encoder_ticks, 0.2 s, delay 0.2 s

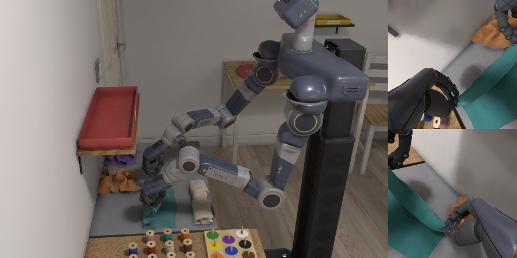R joints 29 39 -70 91 15 -69 35, 545 -58 82, 5 1 -100, 98 22 5, 0, tips 16 42 123, 23 55 125, 7 53 124, -10 43 56, -22 42 51. L joints -10 18 8 95 4 -73 -10, 545 144 86, 6 -2 -100, -98 20 -6, 0, tips 16 -44 121, 23 -57 125, 5 -54 123, -10 -43 56, -22 -42 51. Torso joints 580. Base. Camera 508 1289 942, -8 -89 -44, -100 9 0
2378,2490,1249,3080,2217,1262,2446,0,16,42,123,23,55,125,7,53,124,-10,43,56,-22,42,51,1929,2258,2138,3129,2096,1216,1940,0,16,-44,121,23,-57,125,5,-54,123,-10,-43,56,-22,-42,51,580,0,0,2048

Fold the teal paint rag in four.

2389,2463,1229,3085,2207,1251,2449,0,17,57,116,21,45,122,6,45,120,-10,44,55,-21,41,51,1927,2227,2137,3134,2093,1219,1943,0,17,-55,116,21,-47,121,6,-50,121,-11,-43,56,-22,-42,51,580,0,0,2048
